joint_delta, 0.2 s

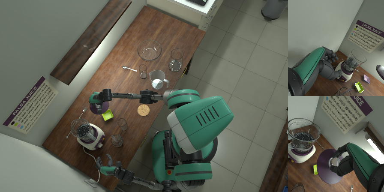R joints 49 19 -10 98 11 -108 25, 570 -267 365, -1 1 -100, 95 -31 -2, 28, tips 15 22 124, 23 62 126, 7 68 125, -10 43 56, -22 42 51. L joints 21 12 -8 123 28 -74 63, 527 78 374, 29 -79 -54, -94 -34 -1, 38, tips 15 -20 124, 21 -73 126, 4 -74 126, -13 -74 122, -28 -76 110. Torso joints 338. Base. Camera 237 266 1794, 1 -37 -93, -100 6 -4

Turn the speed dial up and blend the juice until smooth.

R549478486448543526438485t505539485i498481493m498479491r500500500l500500500 L500500500500501500500500t500500500r500500500l500500500 B500500500
